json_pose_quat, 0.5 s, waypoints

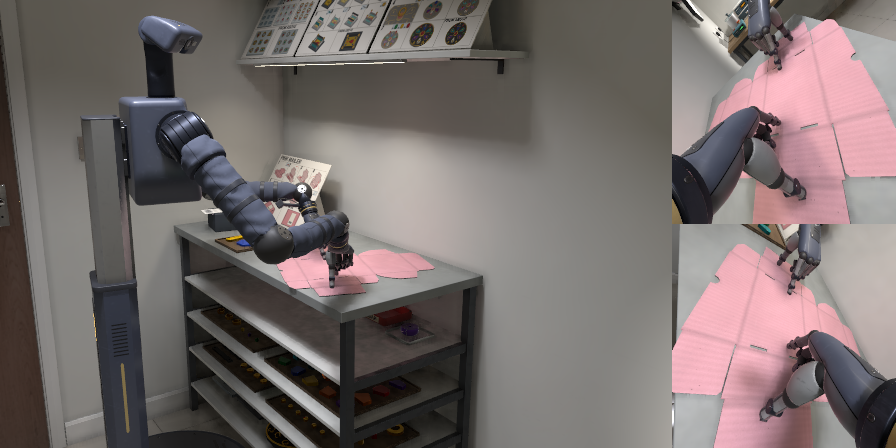R 505 -109 863, 0 0 -100, 50 87 0, 72, tips 17 -12 123, 15 106 123, 6 44 74, -10 40 66, -21 39 60. L 554 167 863, 1 -1 -100, -18 98 -1, 74, tips 13 14 122, 15 -105 124, 6 -44 74, -10 -40 67, -21 -39 60. Base. Camera -214 -1734 1457, 40 89 -23, 91 -41 0
{"right": {"position": [0.505, -0.109, 0.863], "rotation": [0.001, 0.256, 0.967, 0.001], "gripper": 0.072, "thumb": [0.017, -0.012, 0.123], "index": [0.015, 0.106, 0.123], "middle": [0.006, 0.044, 0.074], "ring": [-0.010, 0.040, 0.066], "little": [-0.021, 0.039, 0.060]}, "left": {"position": [0.554, 0.167, 0.863], "rotation": [0.003, -0.090, 0.996, -0.004], "gripper": 0.074, "thumb": [0.013, 0.014, 0.122], "index": [0.015, -0.105, 0.124], "middle": [0.006, -0.044, 0.074], "ring": [-0.010, -0.040, 0.067], "little": [-0.021, -0.039, 0.060]}, "base": [0.000, 0.000, 0.000]}

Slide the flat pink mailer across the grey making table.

{"right": {"position": [0.517, -0.148, 0.858], "rotation": [-0.002, 0.202, 0.979, 0.001], "gripper": 0.071, "thumb": [0.015, -0.012, 0.123], "index": [0.016, 0.106, 0.124], "ring": [-0.010, 0.041, 0.066]}, "left": {"position": [0.532, 0.133, 0.858], "rotation": [0.003, -0.146, 0.989, -0.001], "gripper": 0.069, "thumb": [0.017, 0.009, 0.123], "index": [0.016, -0.106, 0.124], "little": [-0.021, -0.039, 0.059]}}
